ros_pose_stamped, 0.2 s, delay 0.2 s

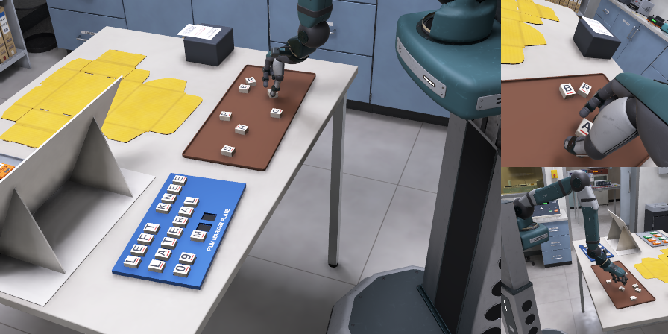R 322 -431 43, 29 4 -96, 12 -99 0, 21, tips 16 21 124, 15 72 125, 6 43 74. Base. Camera 689 1049 937, -16 -78 -61, -97 23 -5
pose: {position: {x: 0.3225, y: -0.4310, z: 0.0435}, orientation: {x: -0.987, y: -0.060, z: -0.147, w: 0.010}}
gripper: {position: 0.0214}
thumb: {thumb_x: 0.0155, thumb_y: 0.0211, thumb_z: 0.1244}
index: {index_x: 0.0153, index_y: 0.0720, index_z: 0.1255}
middle: {middle_x: 0.0061, middle_y: 0.0430, middle_z: 0.0739}
base: {forward: 0.0000, left: 0.0000, turn_left: 0.000}

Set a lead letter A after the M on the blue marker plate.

pose: {position: {x: 0.3091, y: -0.4502, z: 0.0394}, orientation: {x: -0.988, y: -0.047, z: -0.144, w: 0.005}}
thumb: {thumb_x: 0.0154, thumb_y: 0.0213, thumb_z: 0.1244}
index: {index_x: 0.0152, index_y: 0.0717, index_z: 0.1254}
middle: {middle_x: 0.0060, middle_y: 0.0431, middle_z: 0.0741}
